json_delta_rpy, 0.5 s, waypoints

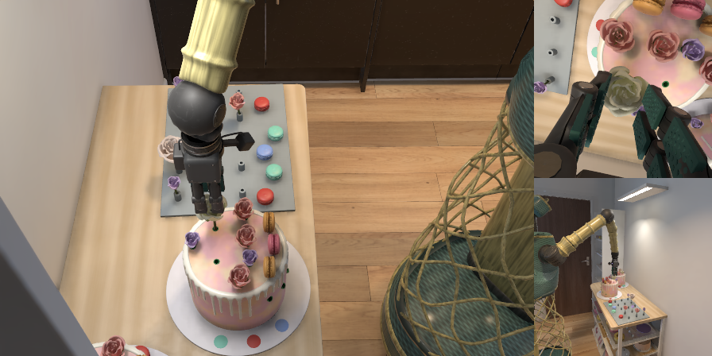R 729 -299 270, 0 0 -100, 57 82 0, 36. Camera 1009 277 1169, -34 -49 -80, -82 58 0

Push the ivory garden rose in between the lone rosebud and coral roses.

{"arm": {"position": {"x": 0.2, "y": 0.1, "z": 0.0}, "grip": 0.07}}
